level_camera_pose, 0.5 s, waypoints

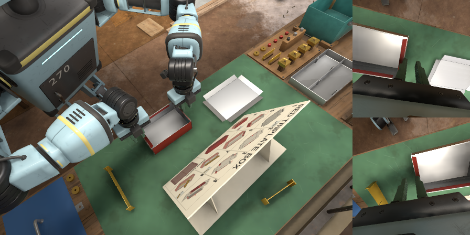R -199 646 305, -2 100 -2, 81 2 59, 21. L -27 658 430, 1 100 2, 81 -2 59, 21. Base. Camera 725, -8 86 50, 100 10 0
R450661326498600498581502559021 L493665357501600502581498559021 B500500500

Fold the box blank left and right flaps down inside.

R452663327500600499581501559023 L491666356500600501581500558023
